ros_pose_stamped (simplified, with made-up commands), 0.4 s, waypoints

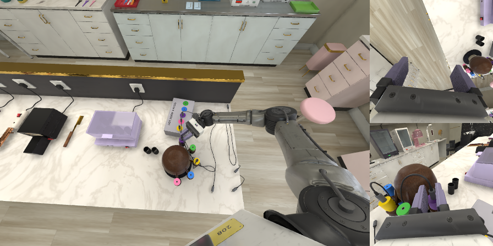R 422 -122 193, -22 97 -6, 98 22 0, 20. L 300 470 480, 0 0 -100, 42 -91 0, 94. Base. Head -26 64. Camera 216 -27 822, 40 -19 -90, -44 -90 0
right_pose: {position: {x: 0.4222, y: -0.1218, z: 0.1927}, orientation: {x: -0.453, y: -0.569, z: -0.430, w: 0.536}}
right_gripper: {position: 0.0197}
left_pose: {position: {x: 0.2997, y: 0.4702, z: 0.4799}, orientation: {x: 0.976, y: 0.217, z: 0.001, w: 0.000}}
left_gripper: {position: 0.0940}
base: {forward: 0.0000, left: 0.0000, turn_left: 0.000}
head: {pan: -0.452, tilt: 1.116}

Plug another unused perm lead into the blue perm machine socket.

right_pose: {position: {x: 0.4129, y: -0.1919, z: 0.2023}, orientation: {x: -0.575, y: -0.466, z: -0.397, w: 0.543}}
left_pose: {position: {x: 0.2997, y: 0.4701, z: 0.4797}, orientation: {x: 0.976, y: 0.217, z: 0.001, w: 0.000}}
base: {forward: -0.0002, left: -0.0001, turn_left: 0.000}
